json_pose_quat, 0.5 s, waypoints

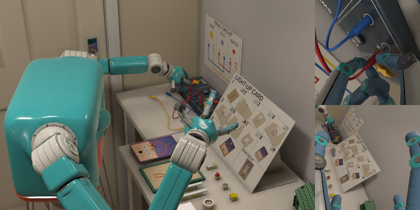R 438 -194 432, 32 94 -11, 94 -33 -12, 126, tips 0 -73 123, 72 0 123, 0 72 123, -72 0 123. L 458 695 79, 73 31 -61, -49 -38 -78, 0, tips 0 25 123, 11 0 126, 0 17 79, -5 0 123. Base. Camera 290 -1390 1159, 1 87 -50, 100 -2 -2
{"right": {"position": [0.438, -0.194, 0.432], "rotation": [0.419, -0.632, -0.397, -0.517], "gripper": 0.126, "thumb": [0.000, -0.073, 0.123], "index": [0.072, 0.000, 0.123], "middle": [0.000, 0.072, 0.123], "ring": [-0.072, 0.000, 0.123]}, "left": {"position": [0.458, 0.695, 0.079], "rotation": [0.348, -0.785, 0.436, -0.271], "gripper": 0.000, "thumb": [0.000, 0.025, 0.123], "index": [0.011, 0.000, 0.126], "middle": [0.000, 0.017, 0.079], "ring": [-0.005, 0.000, 0.123]}, "base": [0.000, 0.000, 0.000]}

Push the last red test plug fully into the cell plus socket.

{"left": {"position": [0.458, 0.694, 0.077], "index": [0.002, 0.000, 0.122], "middle": [0.000, 0.017, 0.080], "ring": [0.002, 0.000, 0.120]}}
